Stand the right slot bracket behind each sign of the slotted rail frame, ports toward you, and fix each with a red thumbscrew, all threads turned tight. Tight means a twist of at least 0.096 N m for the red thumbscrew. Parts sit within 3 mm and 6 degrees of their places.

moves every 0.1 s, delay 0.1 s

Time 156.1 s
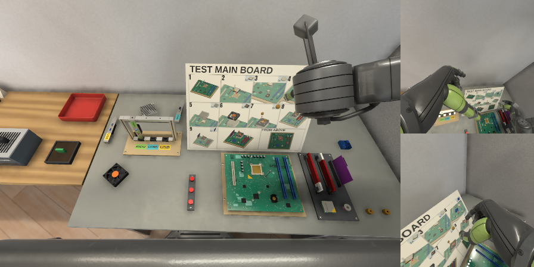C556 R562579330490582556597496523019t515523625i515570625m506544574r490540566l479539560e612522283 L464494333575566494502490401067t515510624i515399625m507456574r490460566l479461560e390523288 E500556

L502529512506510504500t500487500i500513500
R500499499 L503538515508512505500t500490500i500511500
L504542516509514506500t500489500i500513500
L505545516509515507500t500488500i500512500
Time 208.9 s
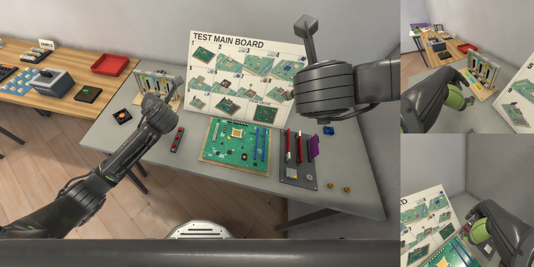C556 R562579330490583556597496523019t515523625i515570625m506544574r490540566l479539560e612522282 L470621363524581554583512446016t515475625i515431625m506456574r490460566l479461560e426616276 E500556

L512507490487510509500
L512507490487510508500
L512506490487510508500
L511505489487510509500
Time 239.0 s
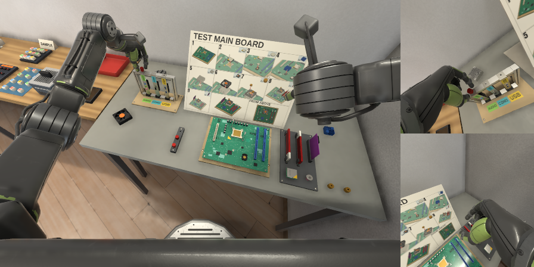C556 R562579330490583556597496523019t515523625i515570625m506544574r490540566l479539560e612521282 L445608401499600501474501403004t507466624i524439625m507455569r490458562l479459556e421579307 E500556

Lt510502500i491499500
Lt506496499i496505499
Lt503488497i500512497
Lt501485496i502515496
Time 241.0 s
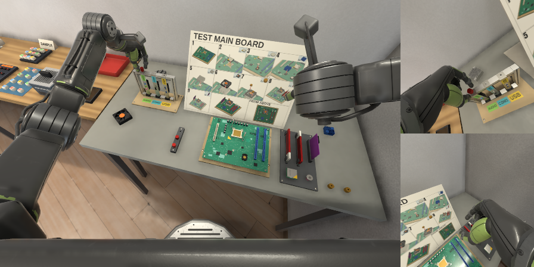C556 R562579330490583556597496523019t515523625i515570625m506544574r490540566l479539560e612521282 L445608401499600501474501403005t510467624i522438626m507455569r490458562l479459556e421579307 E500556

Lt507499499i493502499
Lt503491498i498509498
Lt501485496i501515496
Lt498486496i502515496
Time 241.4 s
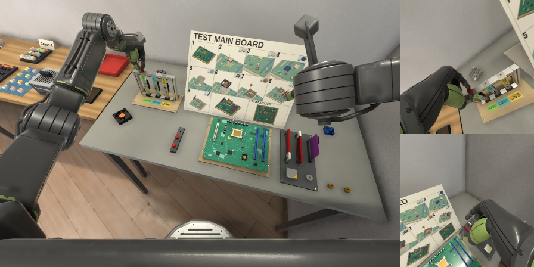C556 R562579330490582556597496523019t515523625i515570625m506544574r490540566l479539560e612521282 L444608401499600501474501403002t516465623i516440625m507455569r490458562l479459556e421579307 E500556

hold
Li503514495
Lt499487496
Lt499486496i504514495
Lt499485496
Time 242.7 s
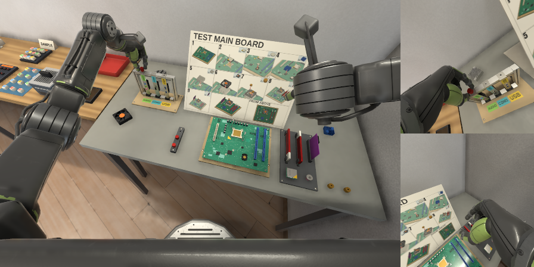C556 R562579330490583556597496523019t515523625i515570625m506544574r490540566l479539560e612521282 L444608401499600501474501403000t504462623i528443626m507455569r490458562l479459556e421579307 E500556

Lt509506500i491494500
Lt512505500i489495500
Lt509501499i491499499
Lt505494498i496506498
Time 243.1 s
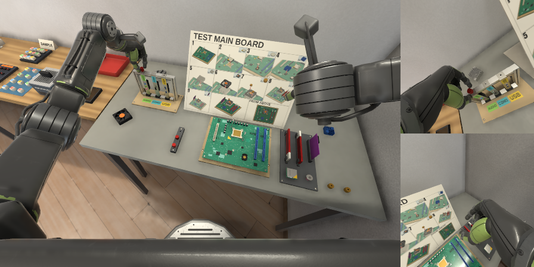C556 R562579330490583556597496523019t515523625i515570625m506544574r490540566l479539560e612521282 L445608401499600501474501403007t512468624i520437626m507455569r490458562l479459556e421579307 E500556

Lt502487497i500513497
Lt501485497i502515497
Lt498487497i503514496
hold
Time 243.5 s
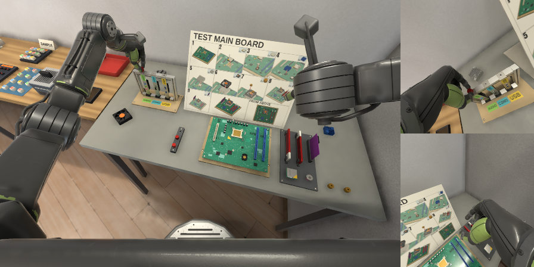C556 R562579330490582556597496523019t515523625i515570625m506544574r490540566l479539560e612521282 L445607401499600501474501403002t517465623i516441625m507455569r490458562l479459556e421579307 E500556

Lt498487496i503514495
Lt499486496
Li503514495
Lt500485496
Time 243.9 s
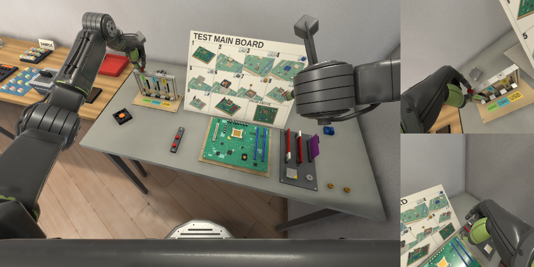C556 R562579330490582556597496523019t515523625i515570625m506544574r490540566l479539560e612521282 L445607401499600501474501403001t513464624i518441626m507455569r490458562l479459556e421579307 E500556

Lt501485496i502515495
Lt502485496i500515495
hold
L500500499t496499500i502501500
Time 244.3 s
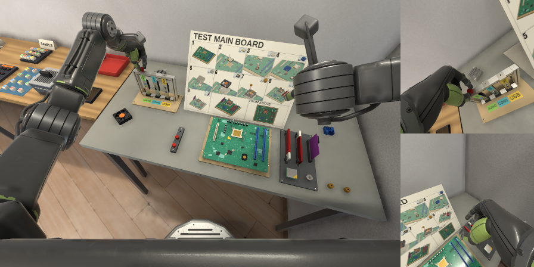C556 R562579330490582556597496523019t515523625i515570625m506544574r490540566l479539560e612521282 L445607401499600501474501403000t509462624i523444626m507455569r490458562l479459556e421579307 E500556

Lt495501500i504498500
Lt496502500
Lt501505500i500495500
Lt507507500i494494500
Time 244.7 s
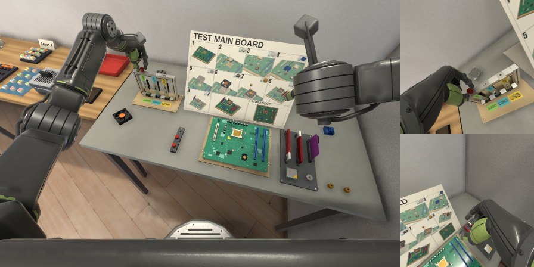C556 R562579330490583556597496523019t515523625i515570625m506544574r490540566l479539560e612521282 L445608401499600501474501403000t504462624i527443626m507455569r490458562l479459556e421579307 E500556

Lt511506500i489494500
Lt511503500i490498500
Lt506497499i494503499
Lt503490498i499511498
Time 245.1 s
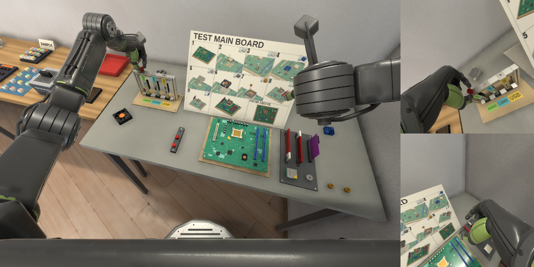C556 R562579330490582556597496523019t515523625i515570625m506544574r490540566l479539560e612521282 L445608401499600501474501403008t515469624i517437626m507455569r490458562l479459556e421579307 E500556

Lt502485496i502515496
Lt498487497i502515496
hold
Lt498487496i503514495
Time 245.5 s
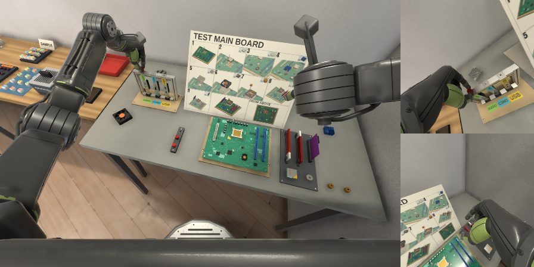C556 R562579330490582556597496523019t515523625i515570625m506544574r490540566l479539560e612521282 L445608401499600501474501403001t516465623i516441626m507455569r490458562l479459556e421579307 E500556

hold
Lt499486496i504514495
Lt499485496i503514495
Lt500484496
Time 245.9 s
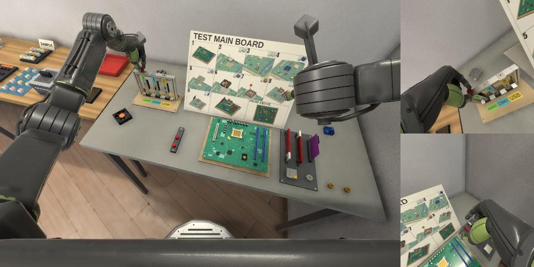C556 R562579330490582556597496523019t515523625i515570625m506544574r490540566l479539560e612521282 L445608401499600501474501403001t513464624i518442626m507455569r490458562l479459556e421579307 E500556

Li501515495
hold
Lt496498500i503503500
Lt495500500i504499500
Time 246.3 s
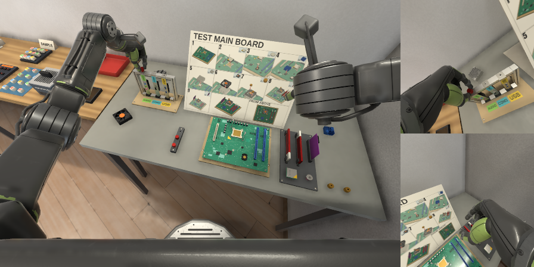C556 R562579330490582556597496523019t515523625i515570625m506544574r490540566l479539560e612521282 L445608401499600501474501403000t508462624i524445626m507455569r490458562l479459556e421579307 E500556

Lt495501500i504498500
Lt498503499i501496499
Lt505506500i496494500
Lt510507500i491494500
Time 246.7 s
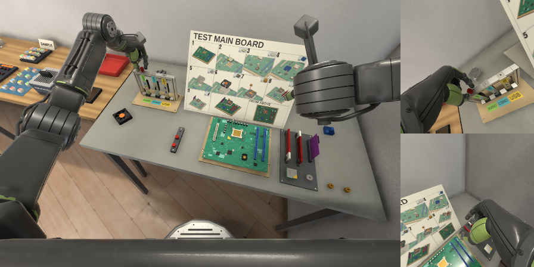C556 R562579330490583556597496523019t515523625i515570625m506544574r490540566l479539560e612521282 L445608401499600501474501403000t503463624i528443625m507455569r490458562l479459556e421579307 E500556

Lt512505500i489496500
Lt508500499i492501499
Lt504492498i497508498
Lt502486497i501514497
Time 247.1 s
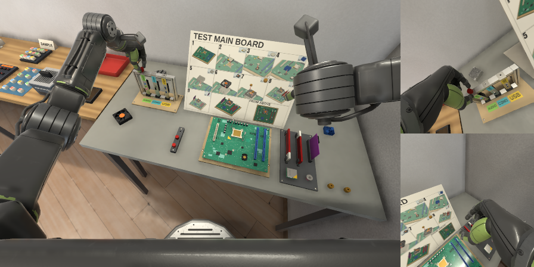C556 R562579330490582556597496523019t515523625i515570625m506544574r490540566l479539560e612521282 L445608401499600501474501403008t515469623i516437625m507455569r490458562l479459556e421579307 E500556

Lt501485497i502515497
Lt498488497
Lt498487496i503514495
hold
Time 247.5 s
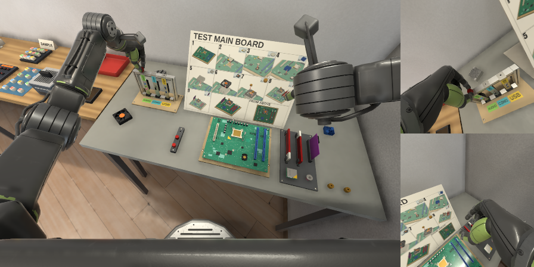C556 R562579330490582556597496523019t515523625i515570625m506544574r490540566l479539560e612521282 L445607401499600501474501403001t516465624i516441626m507455569r490458562l479459556e421579307 E500556

Lt498486496i504514495
Lt499485496
Li503514495
Lt501484496i502515495
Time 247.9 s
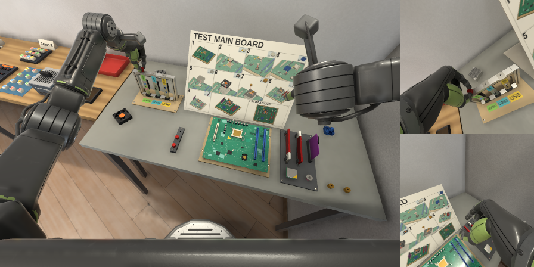C556 R562579330490582556597496523019t515523625i515570625m506544574r490540566l479539560e612521282 L445607401499600501474501403000t512464624i520442626m507455569r490458562l479459556e421579307 E500556

hold
hold
Lt496500500i502500500
Lt495502500i504497500
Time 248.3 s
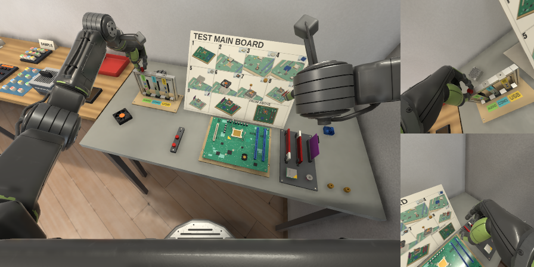C556 R562579330490582556597496523019t515523625i515570625m506544574r490540566l479539560e612521282 L445608401499600501474501403000t508461624i525445625m507455569r490458562l479459556e421579307 E500556

Lt496503500i503496500
Lt501505500i498494500
Lt508506500i493494500
Lt512505500i489495500
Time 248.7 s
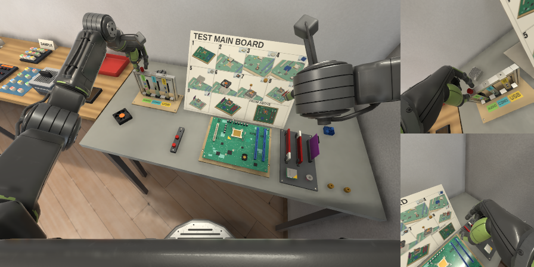C556 R562579330490583556597496523019t515523625i515570625m506544574r490540566l479539560e612521282 L445608401499600501474501403001t504464624i527441625m507455569r490458562l479459556e421579307 E500556

Lt510502500i491499500
Lt506496499i495505499
Lt503489497i500512497
Lt501485496i502515496
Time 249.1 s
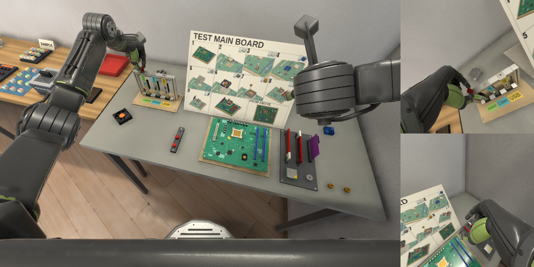C556 R562579330490582556597496523019t515523625i515570625m506544574r490540566l479539560e612521282 L445608401499600501474501403006t516468624i516438625m507455569r490458562l479459556e421579307 E500556

Lt498487496i502514496
hold
Lt498487496i503514496
Lt498486496
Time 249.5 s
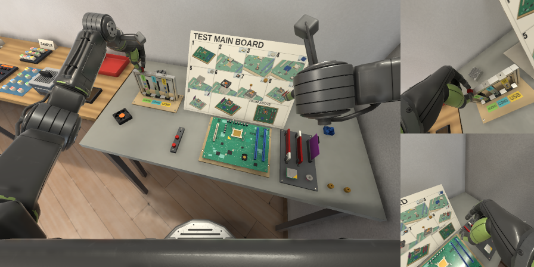C556 R562579330490582556597496523019t515523625i515570625m506544574r490540566l479539560e612521282 L445608401499600501474501403002t515465623i516441625m507455569r490458562l479459556e421579307 E500556

Lt498485496i503514495
Li503514495
Lt500484496i502515495
hold
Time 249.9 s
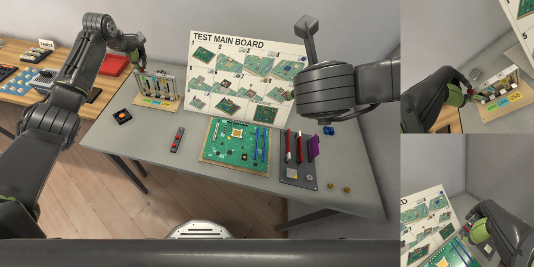C556 R562579330490582556597496523019t515523625i515570625m506544574r490540566l479539560e612521282 L445608401499600501474501403000t511464624i521443626m507455569r490458562l479459556e421579307 E500556

Li499514495
Lt496498500i503501500
Lt494500500i505499500
Lt494501500i504498500
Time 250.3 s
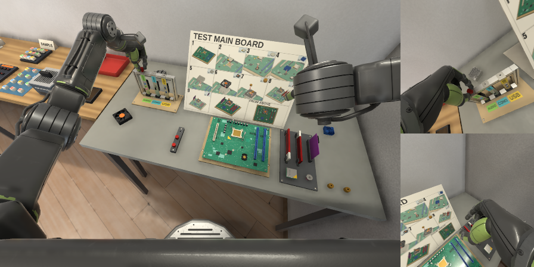C556 R562579330490582556597496523019t515523625i515570625m506544574r490540566l479539560e612521282 L445608401499600501474501403000t507463624i525445626m507455569r490458562l479459556e421579307 E500556

Lt499503499i500496499
Lt506506500i495494500
Lt511506500i490494500
Lt512505500i490496500
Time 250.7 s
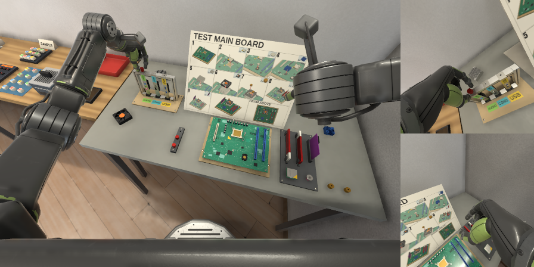C556 R562579330490583556597496523019t515523625i515570625m506544574r490540566l479539560e612521282 L445608401499600501474501403004t507466624i524439625m507455569r490458562l479459556e421579307 E500556

Lt507499499i493502499
Lt504491498i498509498
Lt501485497i501515497
Lt498486496i502515496
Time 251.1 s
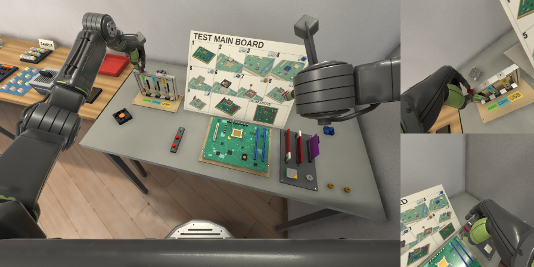C556 R562579330490582556597496523019t515523625i515570625m506544574r490540566l479539560e612521282 L445608401499600501474501403003t517465623i516440625m507455569r490458562l479459556e421579307 E500556

hold
Li503514495
Lt498487496
Lt498486496i504514495
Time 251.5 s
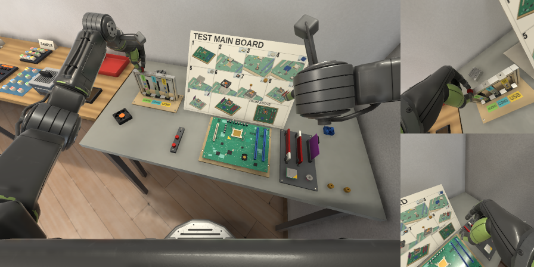C556 R562579330490582556597496523019t515523625i515570625m506544574r490540566l479539560e612521282 L445608401499600501474501403001t515465623i516441625m507455569r490458562l479459556e421579307 E500556

Lt499485496
Li503515495
Lt501484496
hold
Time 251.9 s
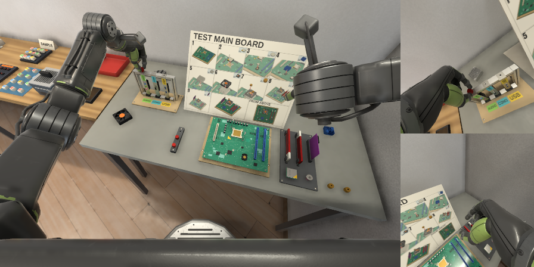C556 R562579330490582556597496523019t515523625i515570625m506544574r490540566l479539560e612521282 L445608401499600501474501403000t511463624i522443626m507455569r490458562l479459556e421579307 E500556

Lt496497500i502502500
Lt495499500i504500500
Lt494501500i505499500
Lt498502499i503498499
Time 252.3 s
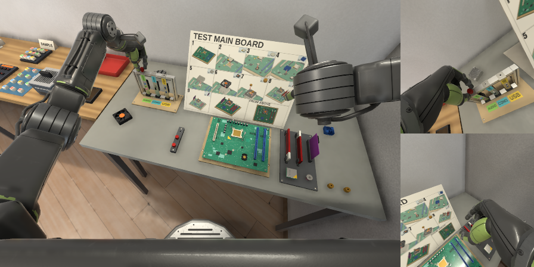C556 R562579330490582556597496523019t515523625i515570625m506544574r490540566l479539560e612521282 L445608401499600501474501403000t505462624i526444626m507455569r490458562l479459556e421579307 E500556

Lt503505500i497495500
Lt509507500i491494500
Lt512506500i489495500
Lt510501499i492499499
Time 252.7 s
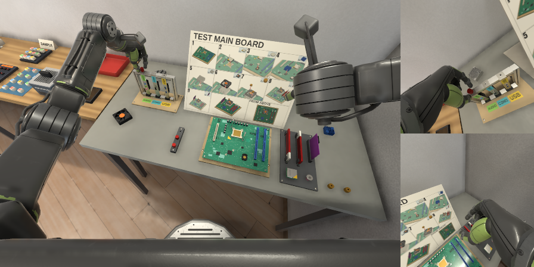C556 R562579330490582556597496523019t515523625i515570625m506544574r490540566l479539560e612521282 L445608401499600501474501403007t512468624i520437625m507455569r490458562l479459556e421579307 E500556

Lt505494498i496506498
Lt502487497i500513497
Lt501485497i502515497
Lt498487497
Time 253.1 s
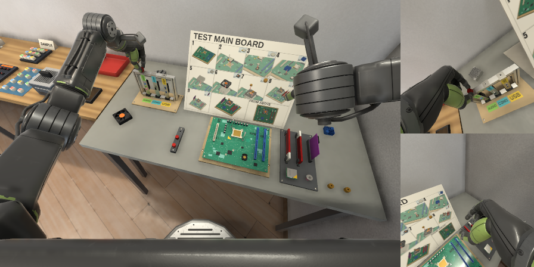C556 R562579330490582556597496523019t515523625i515570625m506544574r490540566l479539560e612521282 L445608401499600501474501403002t517465623i516441625m507455569r490458562l479459556e421579307 E500556

Li503514496
hold
Lt498486496i503514495
Li503514495
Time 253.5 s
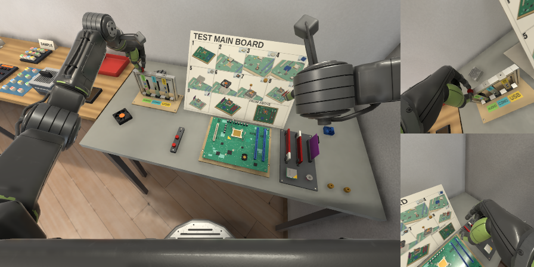C556 R562579330490582556597496523019t515523625i515570625m506544574r490540566l479539560e612521282 L445607401499600501474501403001t515465624i517441626m507455569r490458562l479459556e421579307 E500556

Lt499485496
Lt500484496i502515495
hold
hold
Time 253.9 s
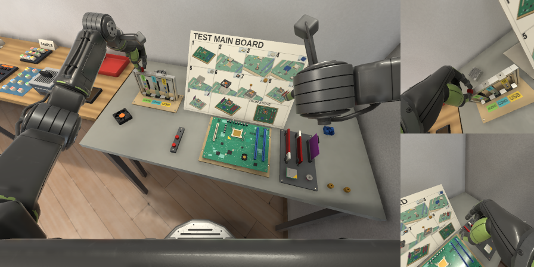C556 R562579330490582556597496523019t515523625i515570625m506544574r490540566l479539560e612521282 L445607401499600501474501403000t510463624i522443626m507455569r490458562l479459556e421579307 E500556

Lt496498500i503501500
Lt494501500i505498500
hold
Lt501504499i500495500
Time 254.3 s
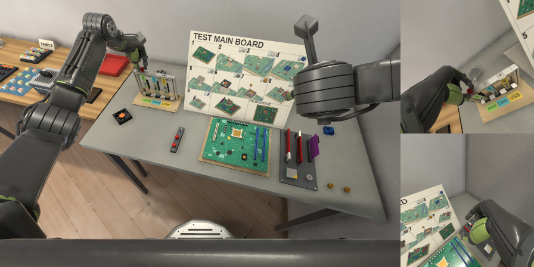C556 R562579330490583556597496523019t515523625i515570625m506544574r490540566l479539560e612521282 L445608401499600501474501403000t504462624i527444626m507455569r490458562l479459556e421579307 E500556

Lt507506500i494494500
Lt511506500i489494500
Lt511503500i490498500
Lt507498499i494503499
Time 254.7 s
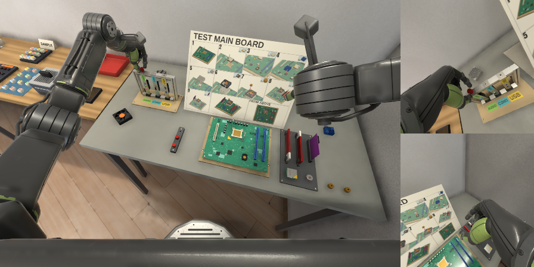C556 R562579330490582556597496523019t515523625i515570625m506544574r490540566l479539560e612521282 L445608401499600501474501403007t514468624i518437626m507455569r490458562l479459556e421579307 E500556

Lt503490497i499511497
Lt501485496i502515496
Lt498487496i502514496
Li502514496
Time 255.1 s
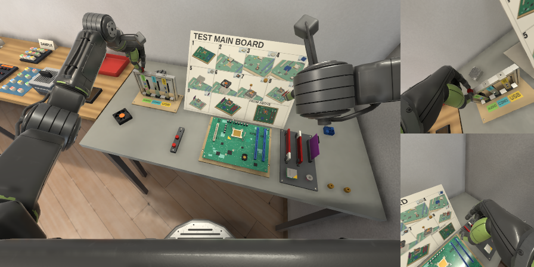C556 R562579330490583556597496523019t515523625i515570625m506544574r490540566l479539560e612521282 L445608401499600501474501403002t517465623i516441625m507455569r490458562l479459556e421579307 E500556

Lt498487496
Li503514495
Lt498486496i504514495
Lt498485496i504514495
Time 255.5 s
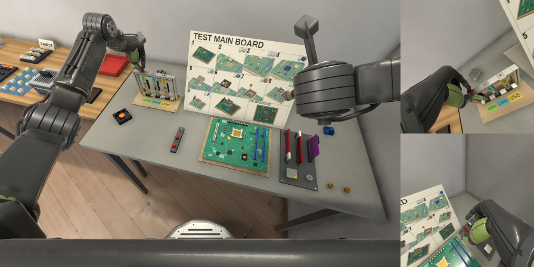C556 R562579330490582556597496523019t515523625i515570625m506544574r490540566l479539560e612521282 L445608401499600501474501403001t515465623i517441625m507455569r490458562l479459556e421579307 E500556

Lt499484496
Li501515495
L499500499
Lt496497500i503503500
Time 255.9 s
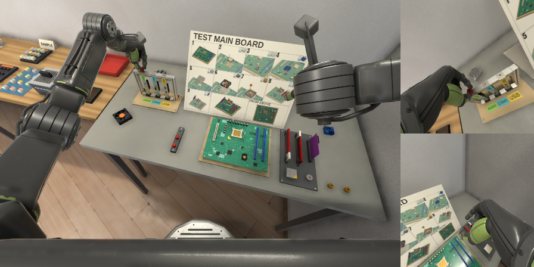C556 R562579330490582556597496523019t515523625i515570625m506544574r490540566l479539560e612521282 L445608401499600501474501403000t509463624i523443626m507455569r490458562l479459556e421579307 E500556

Lt495500500i505500500
Lt495501500i505498500
Lt498503499i501496499
Lt504506500i496494500
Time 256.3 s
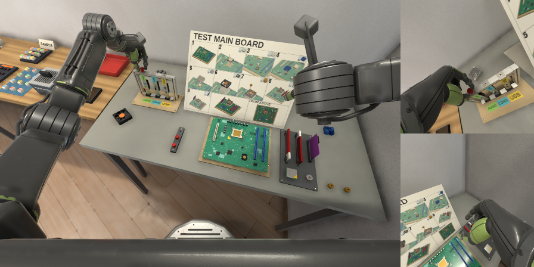C556 R562579330490583556597496523019t515523625i515570625m506544574r490540566l479539560e612521282 L444608401499600501474501403000t504463624i528443626m507455569r490458562l479459556e421579307 E500556

Lt510506500i491494500
Lt512505500i489496500
Lt508500499i492501499
Lt504493498i497508498
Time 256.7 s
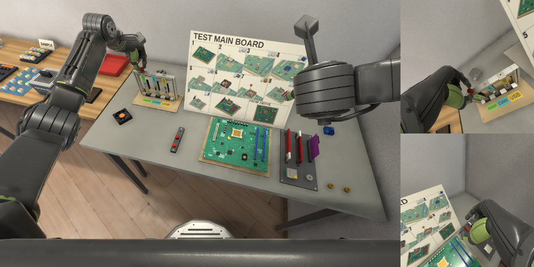C556 R562579330490582556597496523019t515523625i515570625m506544574r490540566l479539560e612521282 L445608401499600501474501403008t516469623i516437625m507455569r490458562l479459556e421579307 E500556

Lt502486497i501514497
Lt501485497i502515497
Lt498488497i502514496
Lt498487496i503514495
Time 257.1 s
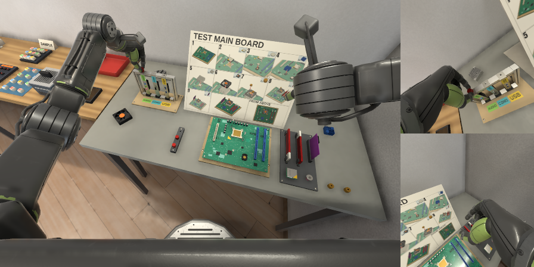C556 R562579330490582556597496523019t515523625i515570625m506544574r490540566l479539560e612521282 L445608401499600501474501403001t516465624i516441626m507455569r490458562l479459556e421579307 E500556

hold
Lt499486496i504514495
Lt499485496
Li503515495
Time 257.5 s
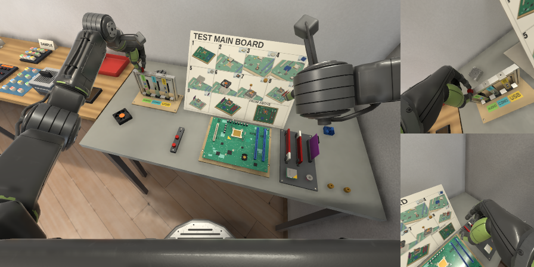C556 R562579330490582556597496523019t515523625i515570625m506544574r490540566l479539560e612521282 L445608401499600501474501403001t513464624i519442626m507455569r490458562l479459556e421579307 E500556

Lt500485496
Li500515495
Lt503485496i498515495
Lt496500500i503500500
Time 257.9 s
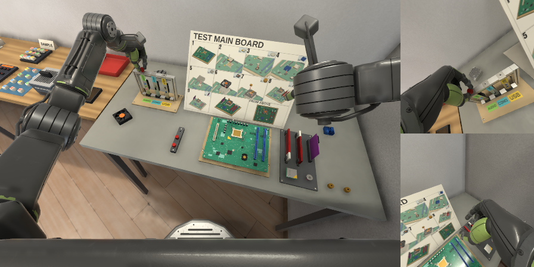C556 R562579330490582556597496523019t515523625i515570625m506544574r490540566l479539560e612521282 L445608401499600501474501403000t508461623i524444626m507455569r490458562l479459556e421579307 E500556

Lt496502500i505498500
Lt497503500i503496500
Lt502505500i499495500
Lt508507500i492494500
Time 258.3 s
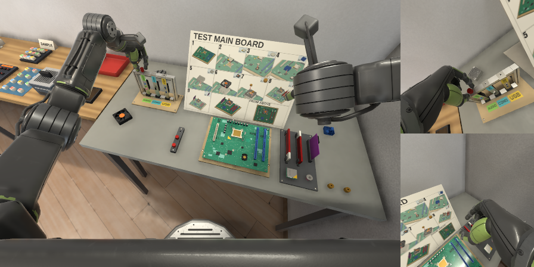C556 R562579330490583556597496523019t515523625i515570625m506544574r490540566l479539560e612521282 L445608401499600501474501403000t504463623i528442626m507455569r490458562l479459556e421579307 E500556

Lt512506500i489495500
Lt510502500i491498500
Lt506496499i496505499
Lt503488497i500512497
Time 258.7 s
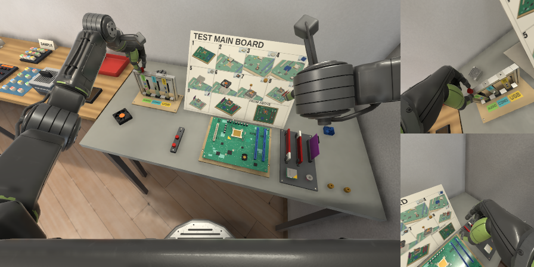C556 R562579330490582556597496523019t515523625i515570625m506544574r490540566l479539560e612521282 L445608401499600501474501403007t516469623i517437626m507455569r490458562l479459556e421579307 E500556

Lt501485496i501516496
Lt498487497i502514496
Li503514496
Li503514495
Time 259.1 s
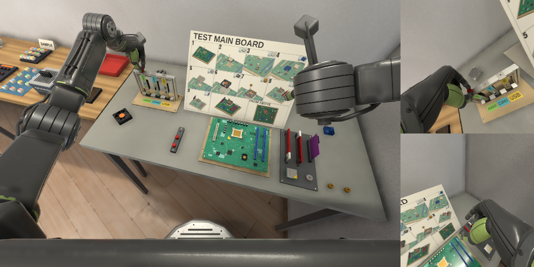C556 R562579330490582556597496523019t515523625i515570625m506544574r490540566l479539560e612521282 L445608401499600501474501403002t516465623i516441626m507455569r490458562l479459556e421579307 E500556

Lt498486496i503514495
Li503515495
Lt500485496
Lt501485496
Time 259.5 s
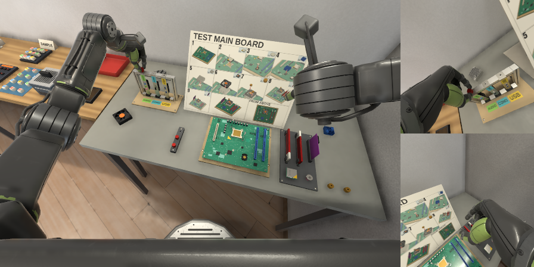C556 R562579330490582556597496523019t515523625i515570625m506544574r490540566l479539560e612521282 L445608401499600501474501403000t511464624i520442626m507455569r490458562l479459556e421579307 E500556

Lt502485496i500515495
hold
Lt496498500i503502500
Lt495501500i504499500
